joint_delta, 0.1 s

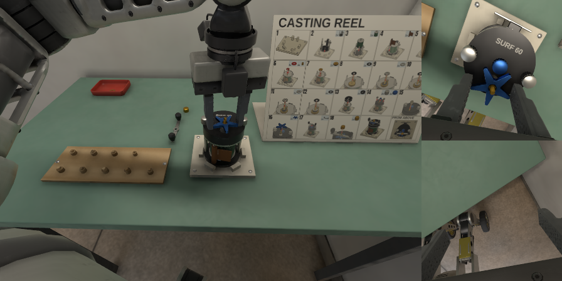R joints 130 64 -103 95 -71 112 -148, 400 -357 1075, 0 0 -100, 0 -100 0, 110. L joints 105 35 -85 111 106 -98 -71, 375 104 987, 0 0 -100, 53 -85 0, 48. Torso joints 328. Base. Head 22 45. Camera 115 30 1203, 65 26 -71, 37 -93 0

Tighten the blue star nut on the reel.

L481497522498491483219490 B500500500
